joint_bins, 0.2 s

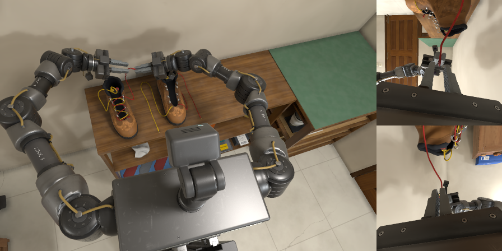R joints 73 19 -79 68 -27 27 51, 666 53 300, 13 96 -26, -98 8 -18, 4. L joints 86 32 -95 66 -30 50 49, 665 104 326, -1 -92 -38, 98 -8 18, 21. Torso joints 840. Base. Camera -26 91 1196, 39 -19 -90, -24 -97 10

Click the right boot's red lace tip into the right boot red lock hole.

127 127 128 127 128 130 128 1 129 128 128 128 127 127 129 48 128 128 128 128
